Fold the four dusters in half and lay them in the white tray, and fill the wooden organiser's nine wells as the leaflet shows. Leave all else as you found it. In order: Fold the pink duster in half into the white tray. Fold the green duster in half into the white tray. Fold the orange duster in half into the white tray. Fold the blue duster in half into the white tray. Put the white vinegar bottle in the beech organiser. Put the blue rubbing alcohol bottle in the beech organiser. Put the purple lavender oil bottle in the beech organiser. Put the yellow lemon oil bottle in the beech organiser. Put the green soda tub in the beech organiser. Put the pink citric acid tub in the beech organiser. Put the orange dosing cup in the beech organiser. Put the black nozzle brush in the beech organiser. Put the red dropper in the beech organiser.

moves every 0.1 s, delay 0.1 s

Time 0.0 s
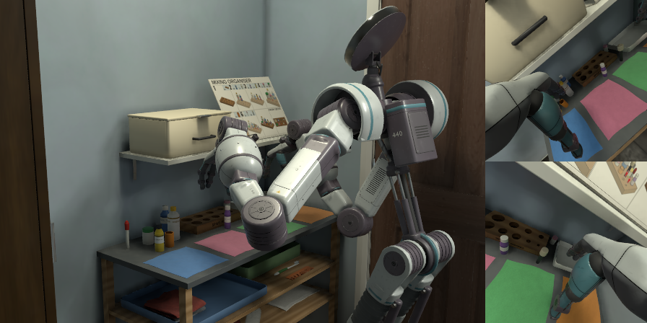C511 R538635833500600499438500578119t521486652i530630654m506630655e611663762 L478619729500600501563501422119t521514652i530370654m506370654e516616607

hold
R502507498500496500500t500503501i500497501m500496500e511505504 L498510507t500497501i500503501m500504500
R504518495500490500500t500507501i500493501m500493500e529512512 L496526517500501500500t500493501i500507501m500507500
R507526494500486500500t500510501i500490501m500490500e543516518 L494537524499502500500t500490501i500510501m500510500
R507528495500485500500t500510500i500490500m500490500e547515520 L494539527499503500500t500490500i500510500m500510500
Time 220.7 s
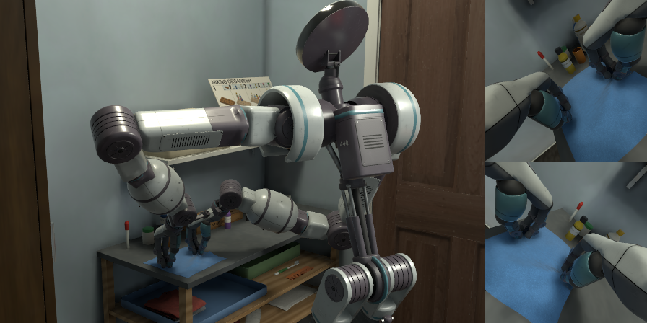C511 R462680729499600500411499545000t522555653i530576654m506560654e593663740 L436679701498600502566503425000t522448652i530425654m506439654e421554596

Lt500498499
Li500501500
R499504500
R499500500 L499500500500500500500t499504502i500498502m500499501
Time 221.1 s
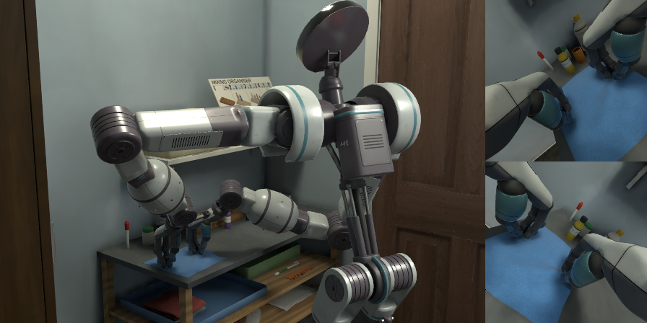C511 R462680729499600500411499545000t522555652i530575654m506560654e593664740 L436679701498600502566503425000t522447651i530428653m506439654e421554596

Lt499502503i500500502
Lt499501502i500502501
R500501500 Lt500497500i500505500
L500502500t500495500i500506500
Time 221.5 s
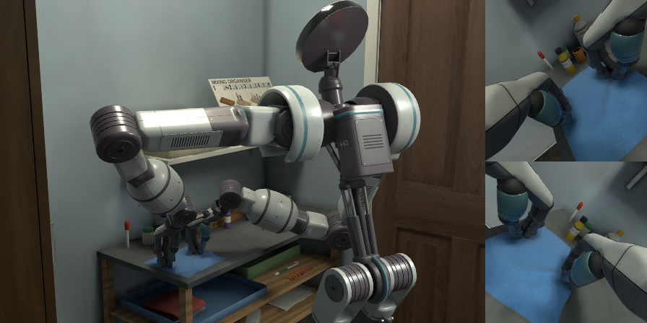C511 R462680729499600500411499545000t523557652i530575654m506560654e593664740 L436679701498600502566503425000t522449653i530429655m506438654e421553596

R500499500t499503499m500498499 L500501500t499503500i500503500m500495500
R500496500t499495500i500502500m500505500 L500498500t499508500i500498500m500490500
R500493500t499483502i500506501m500512501 L500496500t499513499i500494499m500489500
R499494500499500498500t499481501i500508501m499526503 L501495500499500499500t500513499i500490499m500489500
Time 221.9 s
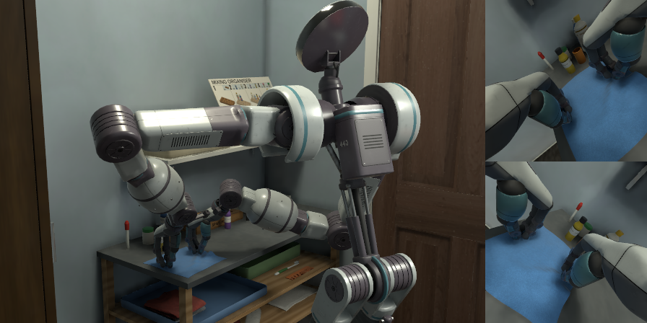C511 R462679729499600500411499545000t523555652i530577654m506563654e592664740 L436678701498600502566503425002t521453654i530431655m506431654e421553596

R499497500498500497500t499480501m500518500 L503497499498500498500t500511500i500489500m500490500
Rm500510499 L502499499498500498500t500509500i500489500m500490500
Ri500501500m501502499
Li500497500
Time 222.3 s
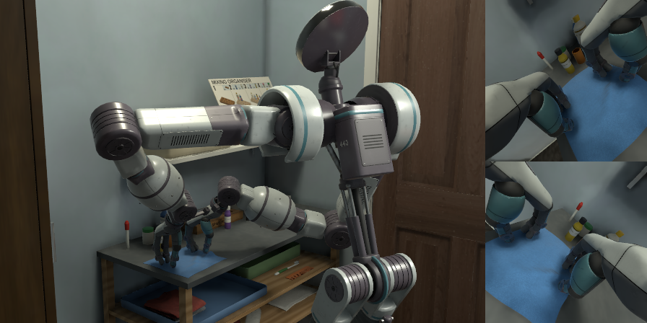C511 R462678729502600499411502545030t521533653i530584655m505583655e590663740 L437677701500600500566500425029t521467653i530418654m506418654e421552596

hold
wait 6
L500501500
hold
hold
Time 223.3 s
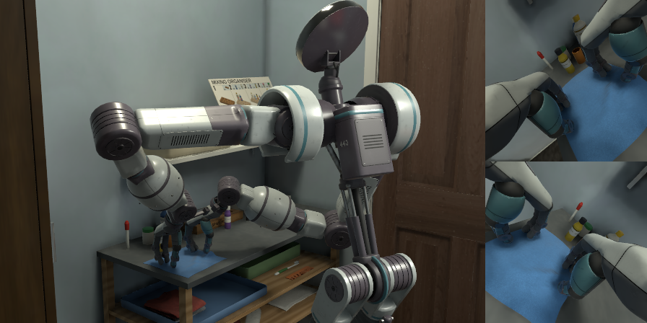C511 R462678729502600499411502545032t521532653i530584655m506584655e590663740 L437677701500600500566499425032t521468653i530416654m506416654e421552596

R500501500 L500501500
R500504500 L500503500
R500507500 L500506500
R500506500
hold
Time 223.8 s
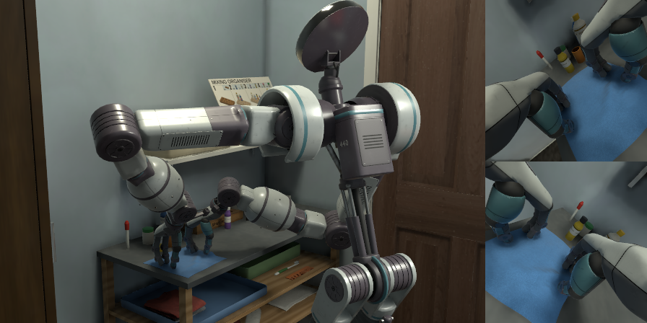C511 R462680729502600499411502545032t521532653i530584655m506584655e591663740 L437678701500600500566499425032t521468653i530416654m506416654e421553596

L501501500
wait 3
R500502500
R500503500 L500502500
R501505500 L500503500
Rm500501500
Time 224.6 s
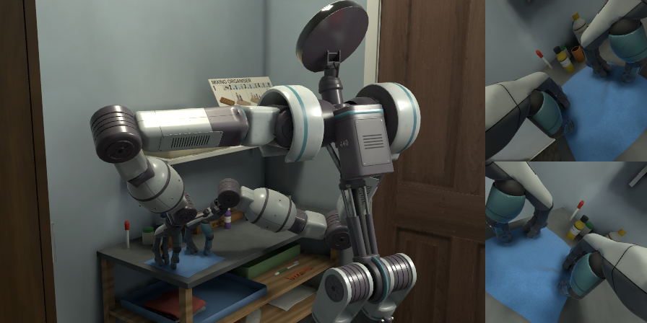C511 R462680729501600499411502545032t521532653i530584654m506584655e591663739 L437679701500600500566500425032t521468653i530416654m506416654e421554596

hold
R500504500m499501500 Li500499501
hold
Ri500501500
Rm500501500 L500504499
hold
Li500498500
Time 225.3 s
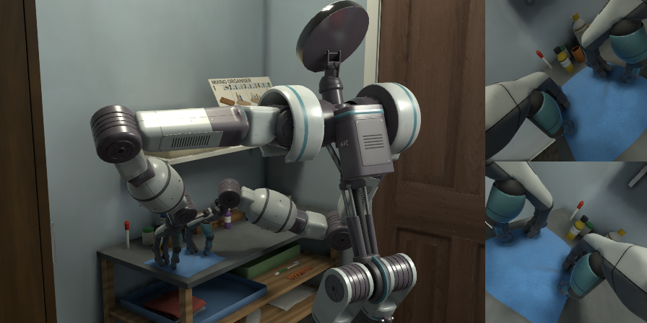C511 R462680729501600499411501545032t521532653i530584654m505585654e591663739 L437679701500600501566500425032t521468653i530416654m506416654e421553596

Ri501500501
hold
Rm501500501 L500503500
hold
Rm500499500
L500503500500500500500
Ri500501500
Li501498501
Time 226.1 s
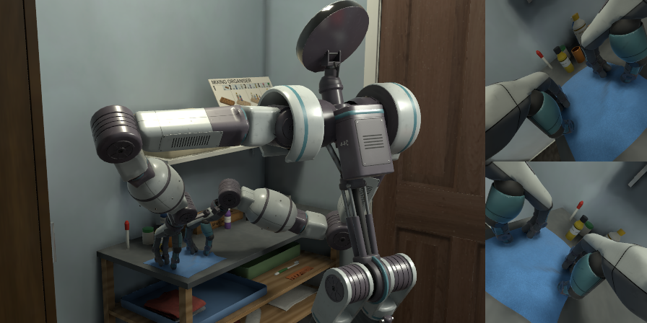C511 R462680729501600499411501545032t521532653i530584655m506584655e592663739 L437679701500600501566501425032t521468653i529416654m506416654e421554596

Ri500502500 Lt501500501
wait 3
Lt501501500
L500503500
R500504500500500500500i500502501
Lt501501500
R501505500
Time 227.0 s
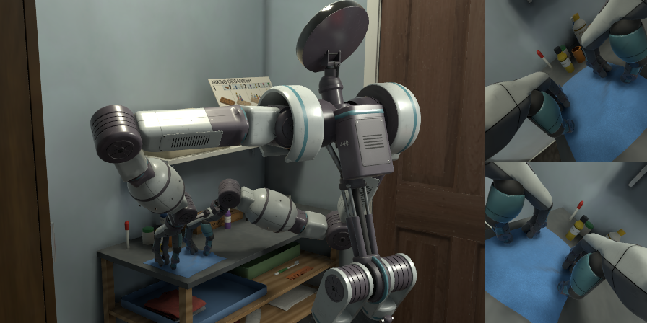C511 R462680729500600499411501545032t521532653i530584654m506584654e592663739 L437679701500600501566501425032t521468653i530416655m506416654e421553596

hold
R500504500 Lt501501500
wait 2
Lt501501500
hold
Li500498500
hold
R500505500 L500504500
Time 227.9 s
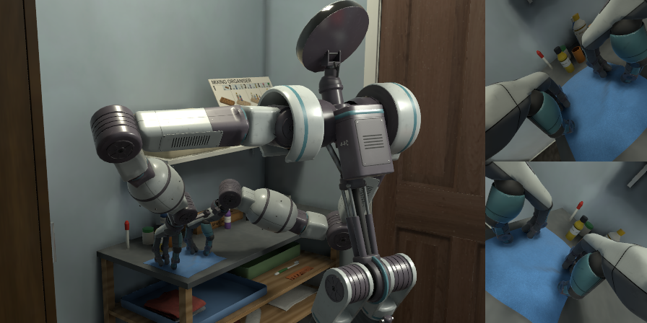C511 R462680729500600499411500545032t521532653i530584655m506584654e592664739 L437679701500600501566501425033t522468653i530416654m506416654e421554596

hold
R500505500501500500500
L500503500
Ri500502500
L500504500i501499500
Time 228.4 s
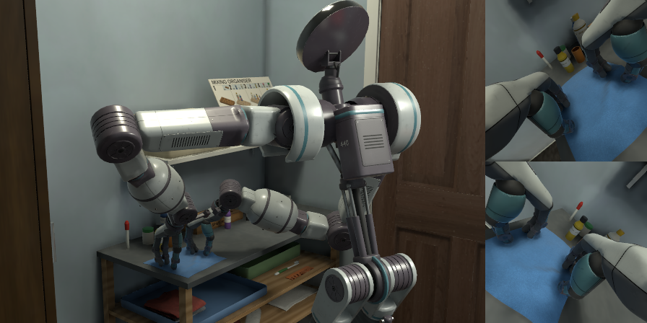C511 R462680729499600500411500545032t521532653i530584655m506584654e592664739 L437679701500600501566501425033t522468653i530415654m506416654e421554596

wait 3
Lt500498500i499500500m500501500
Lt500494499i499503500m500502500
Lt500492498i500504499m500503499
hold
Lt500499500i500502500m500501500
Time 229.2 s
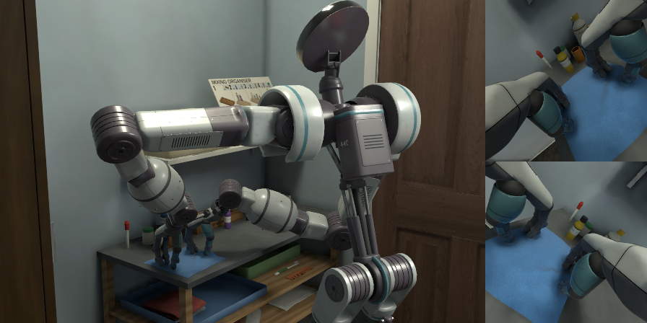C511 R462680729500600499411500545032t521532653i530585655m506584654e592664739 L437679701500600501566501425027t522464652i530416654m506417654e421554596

R500504501 Lt500502501
Rt500499501 L501503499500501500500t500503501i500501500
Ri500501501 L500504499
R500505500 L500504499500500500500i500501500
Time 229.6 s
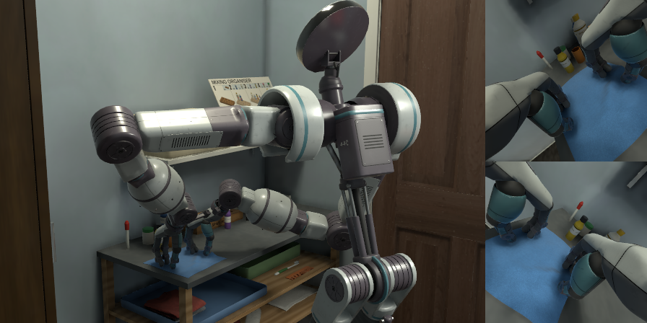C511 R462680729500600499411500545032t521532653i530585655m506584654e592664739 L437679701499600501566502425025t522463652i530417654m506418654e421554596

Lt500502501
Ri501500500 Lt500503501
Rt500498500
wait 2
Ri500500499
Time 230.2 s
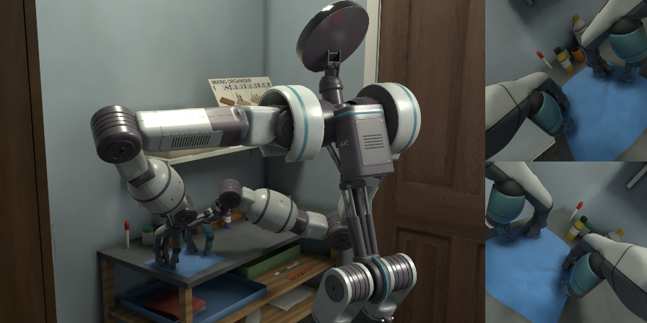C511 R462680729500600499411500545032t521532653i530584655m506584654e592664739 L437679701499600502566502425025t522463652i530417654m506418654e421554596

R500505500t500501500i500497500m500498500 Lt500502500
Rt500505500i500495500m500495500 Lt500498500i500503500m500502500
R500504501 Lt500496499i500505499
Rt500506500i500493500m500495500 L500503499
Rt500507500i500494500m500495500 Lt500495499i500506499m500502499
Rt500507499i500494499m500495500
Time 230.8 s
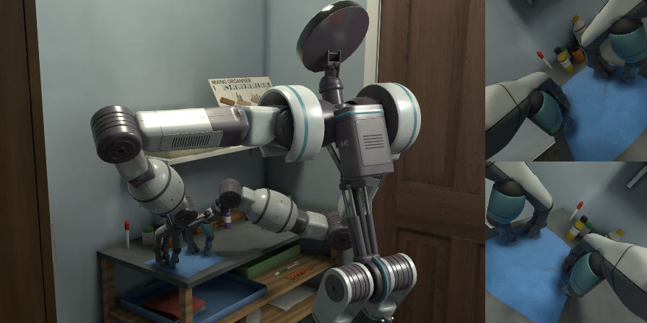C511 R462680729500600499411500545025t521534654i530579655m506579654e592664739 L437679701499600502566502425022t522461652i530419654m506419654e421554596

Rt500509499i500493499m500495500
Rt500510499m500495500 L500504500m500502500
R499504501i500496500m500495500 Lt500499500i500502500
Rt500510499i500496500m500495500 Lt500498500
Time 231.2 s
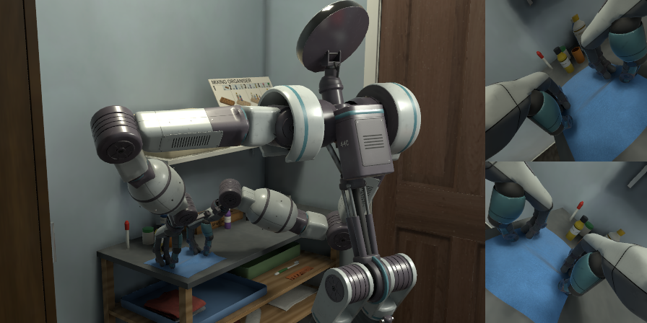C511 R462680729500600499411501545014t521537655i530571654m506571655e592664739 L437679701499600502566502425016t522458651i529422654m506421653e421554596

Rt500510499m500495500 Li500503500m500501500
Rt500511498i500496500m500494499 L500503499m500502500
Rt501512498i500496500m500494499 Lt500498500i500503499
Ri500495500m500495500 L500504499t500498500i500504499m500502500
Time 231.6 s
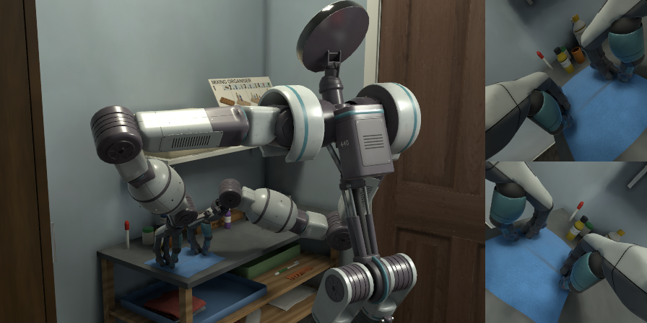C511 R462680728500600499411501545005t521541655i530567654m506566654e592664739 L437679701499600502566502425014t522457652i529422654m506422653e421554596

Rt501509499i500495500
Rt500509499 Lt500498499
Rt500509499 Li500505499m500501500
Rt500507498i499497499m500498499 Lt500498500
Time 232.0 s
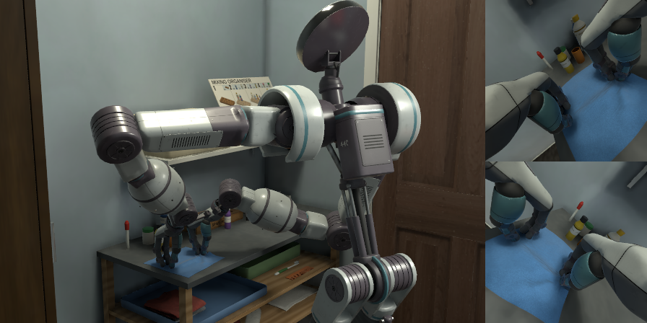C511 R462680729500600499411500545000t521546655i530562655m506561655e592664739 L437679701499600502566502425012t522455652i529422654m506424654e421554596

Rt501511497i499495498m500497499
Rt501514495i499493497m501497498 L500504499
Lt500499500m500501500
Li500505499
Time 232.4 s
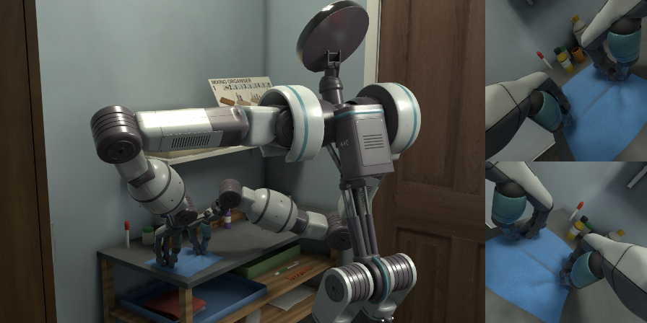C511 R462680728500600499411500545000t520548654i530561654m506560654e592664739 L437679701499600502566502425010t522454652i529423654m506425654e421554596

Ri500494498 Lm500501500
Lt500498500m500501500
L500503499i500505499m500501500
Lt500498499m500501500
R499504502 Lt500498499i500504499m500502500
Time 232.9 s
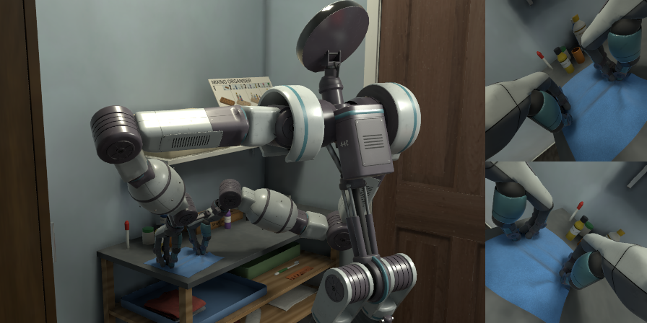C511 R462680728500600499411500545000t520549654i530561654m506559653e592664739 L437679701499600502566502425007t522453652i529425654m506426654e421554596

L499504500
hold
L500503499i500502500
R500505501
L500504499
R499504501
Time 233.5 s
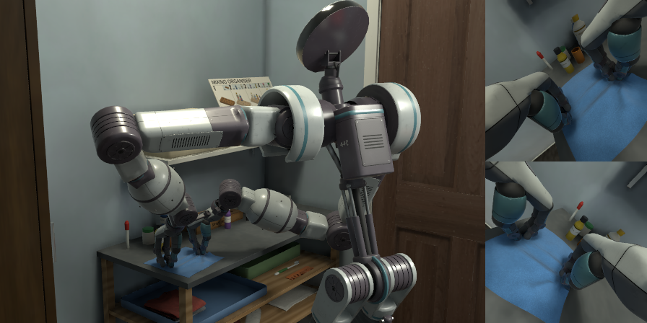C511 R462680728500600499411500545000t520549654i530561654m506559653e592664739 L437679701499600502566502425003t522451651i529428653m506427654e421554596

R499501500500500500500t502512497 L499501500500500500500t499506502i500498501m500500501
Lt499503502i500497501m500503501
Lt500501502m500504501
Lt500499501m500504500
Rm500498500 Lt500497501m500506500
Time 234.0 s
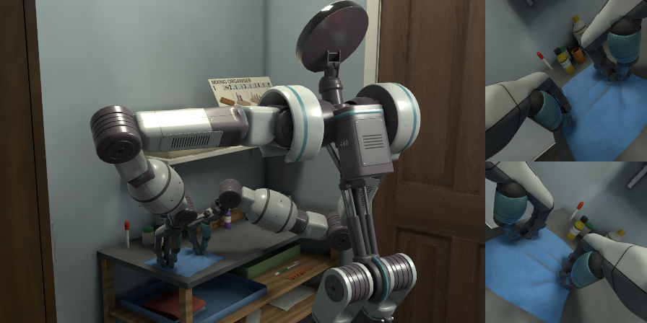C511 R462680728500600499411500545000t520549654i530561654m506559653e592664739 L437679701498600502566503425006t521454653i529426654m506429655e421554596

Lt500496500
Lt500495500m500506500
Lt500494499m500506499
hold
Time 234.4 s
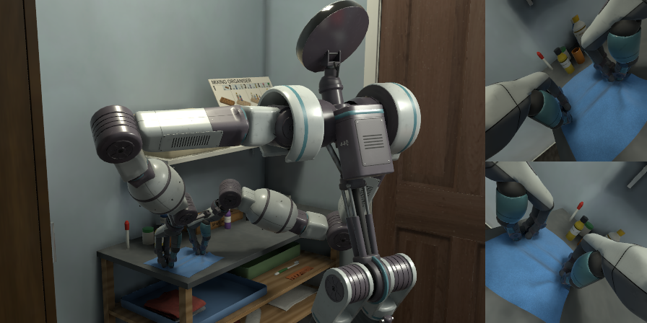C511 R462680728500600499411500545000t520549654i530561655m506559654e592664739 L437679701499600502566502425001t521452654i529425654m506435655e421554596

R500502500 L499502500t500496499i500501500m500501499
R500503501 Lt501493498i500503499m500501499
Lt501490497i500505499m500502499
L499503501
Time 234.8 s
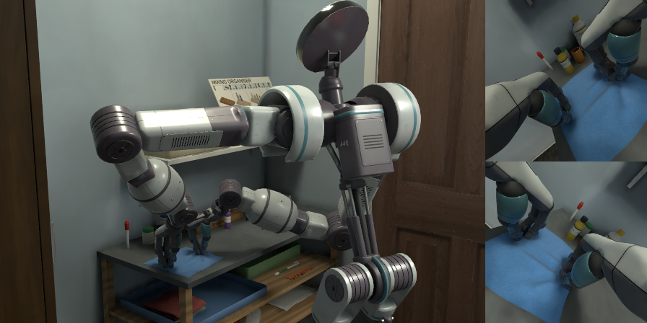C511 R462680728500600499411500545000t520549654i530561655m506559654e592664739 L437679701499600502566502425000t521449653i529426654m506438654e421554596

hold
R499503500 Li500502499
hold
hold
hold
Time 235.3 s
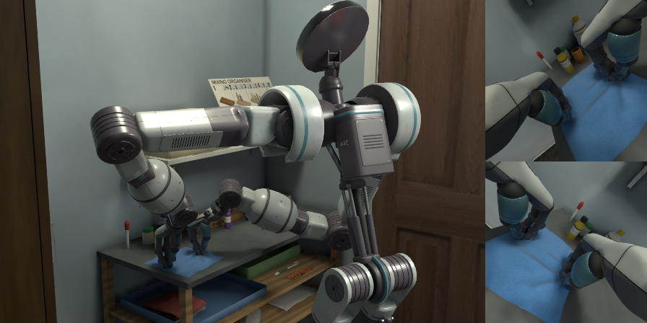C511 R462680728500600499411500545000t520550654i530561655m506559654e592664739 L437679701499600502566502425000t522445652i530429653m505439654e421554596

Rt502507497i499497499m500503500 Lt500499499i500499500m500498500
R500503501t502493500i500512502m499514502 L500502500t499513501i500491501m500490501
Rt502479500i500524501m499525502 Lt499528502i500482501m499476503
Rt501475501i501528500m500525501 L501501499t500526502i500481501m499474501
Rt500480499i500527498m500517499 Lt500529501i500485501m501477500
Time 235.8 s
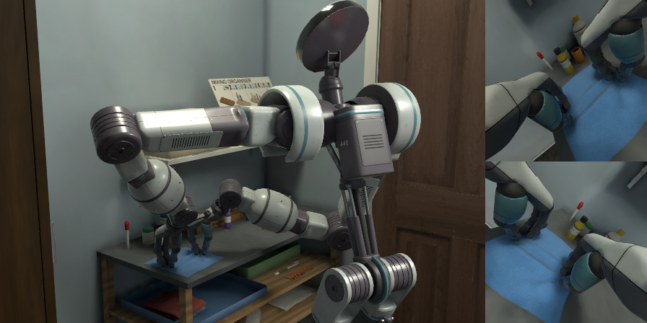C511 R462680728500600499411500545016t522538654i530572656m506577655e592664739 L437679701498600502566503425018t522458653i530416654m505424655e421554596

Rt500487499i499522498m500517499 Lt500523499i500494500m502481498
Rt500488499i499514498m500515499 L501502499t499520499i500499500m501492500
Rt500490500i499510499m500513500 Lt499515500m500500501
Ri500507500 L501502499t499509500m499504501
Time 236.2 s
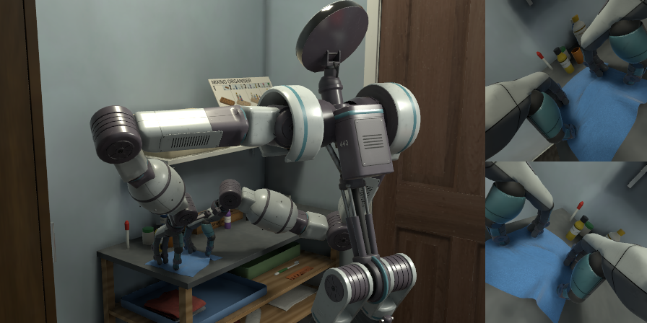C511 R462680729500600499411500545051t522524652i529595653m506595653e592664739 L437679701499600502566502425057t522482652i530406655m506404654e421554596

Rt500500501i500504501m500506501 L500502499t500494501i500502500m500498500
Rt500507500i501498501m500500501 Lt500487500i500504499m500498499
Rt500511499i500494501m500497501 Lt501485499i500505499m500499499
Rt500510499i500494501
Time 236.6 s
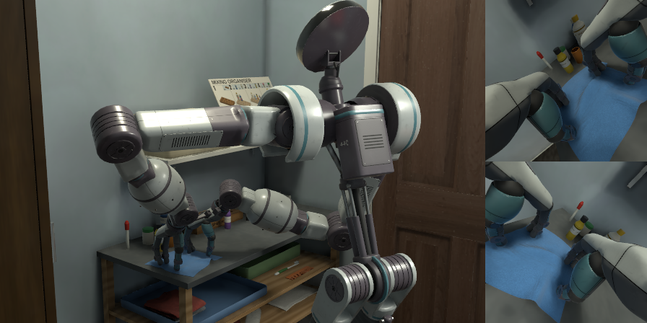C511 R462680728500600499411500545053t522525653i530598653m506599653e592664739 L438679700499600502566502425054t521481653i529409654m506404654e421554596

Lt501490499
Rt500503500i500496500m500498500 L498502501i500501500m500501500
Rt500503500i500496500m500497500 Lt500494500i500502500
Lt500494500m500502500
Rm500497500
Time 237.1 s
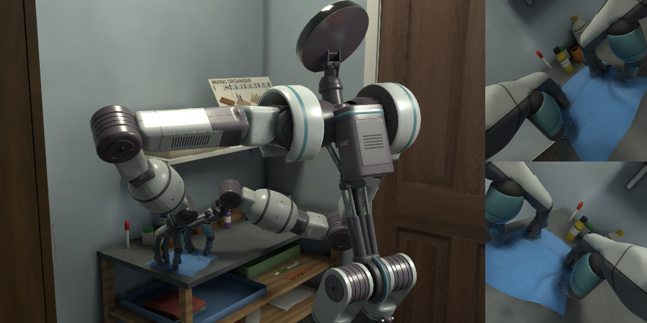C511 R462680729499600500411499545041t522534652i529594654m506595654e592664739 L438679700499600501566502425044t522473653i529413654m506405654e421553596

Rt500499501 Lt500496499
Rt500498501i500498500 L498502501t500497500
Rm500499501 Lt500498500i500499501m500500501
Rt500498500 Li500498501
Lt500498500
Rt500491500m500498500
Rt500496500i500499500m500499500 Lt500498500
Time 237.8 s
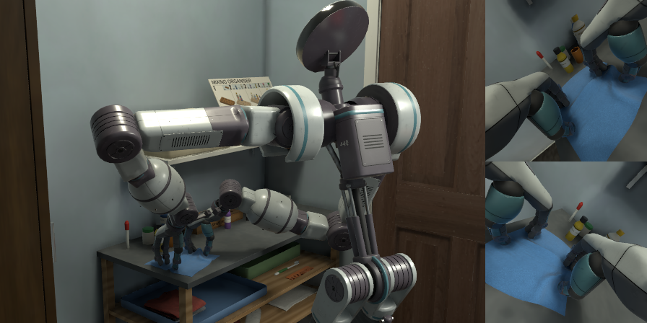C511 R462680729499600500411499545042t522531653i529594655m506593654e592664739 L438679700499600501566502425044t521473653i529412655m506407654e421553596

R500499500t500503500i500496500m500496500 Lt500499500
R500492500t500504500i500492500m500493500
R498488501t500503500i500490500m500490500
R496488503t500502500i500495500m500495500
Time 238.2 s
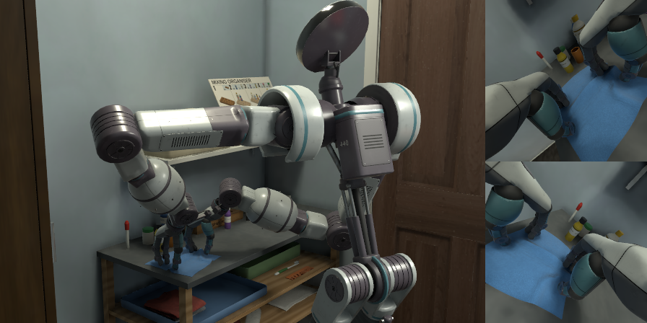C511 R462678729499600500411500545037t522531653i529588655m506588654e592664739 L438679700499600501566502425044t521474653i529412655m506407654e421553596

R494492505500501499500i500496500m500495500
R492495507t500502500
R492498507500502499500t499500500m500499500
R494501507500503499500t500504499i500496499m500499499
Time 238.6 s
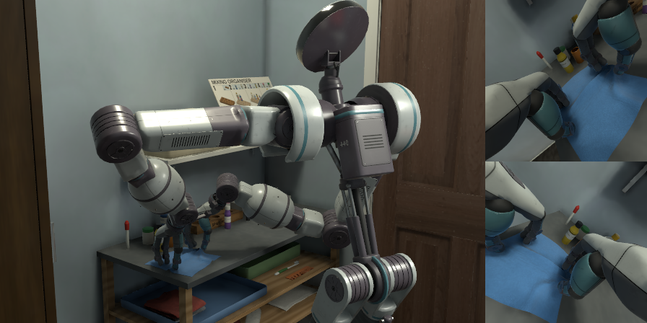C511 R460675731500600500411501546029t522533653i529582655m506582654e588662740 L438679700499600502566502425044t521474653i529412655m506407654e421553596

R496503505t500502500i500499500m499500500
R498503502i500498500m500499500
R499502501t500503500i500497500m500498500
R499502500t500499500i501500500m501500500
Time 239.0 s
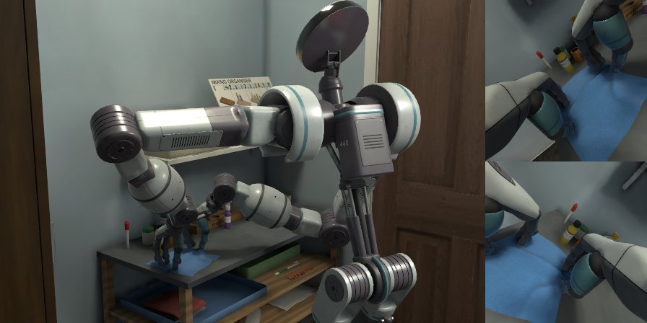C511 R458676733501600499412501548026t522535653i529580655m506581654e586662740 L437679701499600501566502425044t521474653i529412655m506407654e421553596

Ri500502500m500501500
Ri500503500
hold
R500503500
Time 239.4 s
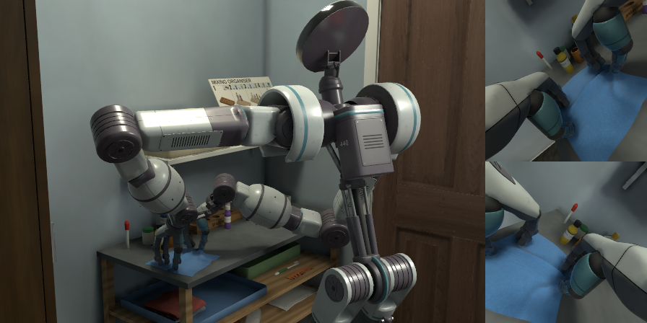C511 R458676733501600500412501548027t521534653i530581654m506582654e586662740 L437679700499600502566502425044t521474653i529412655m506407654e421553596

R500506500500500501500
R501509500
R501510500501500501500
R500508500
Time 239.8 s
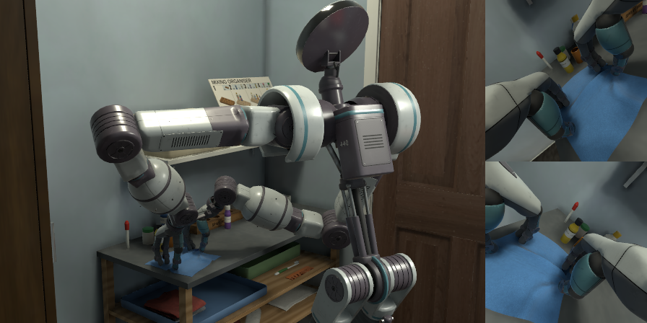C511 R458679733500600500412500548027t521534653i530582654m506582654e588662739 L438679700499600502566502425044t521474653i529412655m506407654e421553596

hold
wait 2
R500502500
R500503500
R500504500m500500501
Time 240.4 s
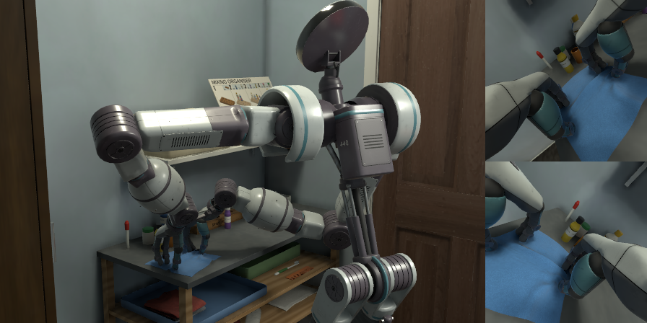C511 R458680733500600500412499548027t521534653i530582654m506582654e589663739 L437679700499600502566502425044t521474653i529412655m506407654e421553596

R500505500 L499503500500500500500
hold
Rm500501501
R500504500t500501501
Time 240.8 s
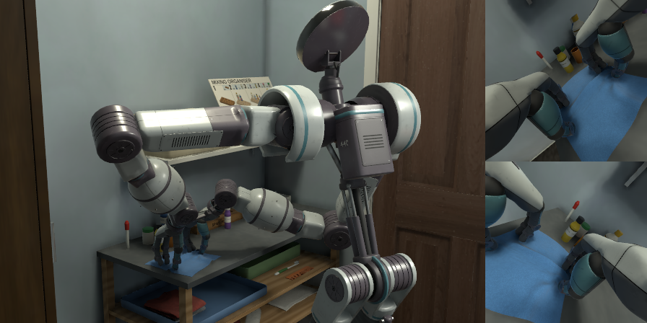C511 R458680733499600501412499548027t521534653i530582654m506581654e589663739 L438679700499600501566501425044t521473653i529412655m506407654e421554596

hold
Rm501502501
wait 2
Rt500503500i500499500m500499501 Lt500497500i500501500
Rt500506499i500496500m500496500 Lt500494499i500503499m500502499
R499504500m500495500 Lt501491499i500505499
Rt500506500i500495500m500495500 L498502501
R500503500i500495500m500501500 Lm500501500
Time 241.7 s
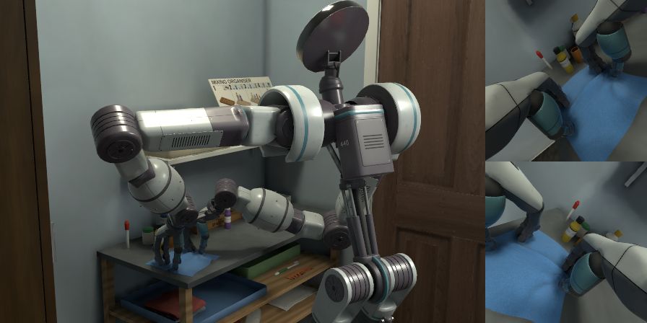C511 R458680733499600501412499548020t522538653i530579654m506579654e589663739 L438679700500600501566501425041t521472653i529414654m506408654e421553596

Rt500504500i500495500 Lt500493499i500502500m500502500
Rt500506500i500495500
R500504500i500494500 Lt500494499i500502500m500502500
Rt500507500i500494500 L499503500m500502500
